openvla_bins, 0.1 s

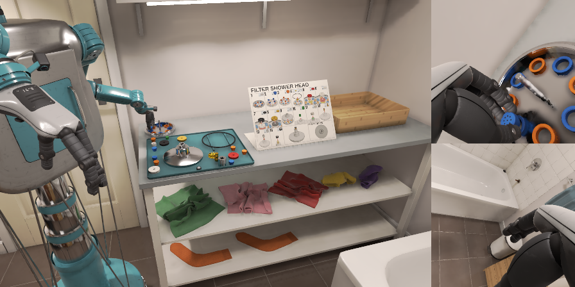R -222 43 434, 3 88 47, 88 20 -43, 96, tips 15 -12 123, 21 106 124, 4 106 125. L -356 -92 1546, 2 88 47, -3 47 -88, 14, tips 15 -32 124, 24 -60 125, 6 -62 125. Base. Camera 1465, -3 -88 -47

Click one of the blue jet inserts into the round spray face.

128 128 128 128 128 128 255 128 128 128 128 128 128 128 128 128 128 130 129 128 128 128 0 128 128 128 128 128 128 128 128 128 128 128 128
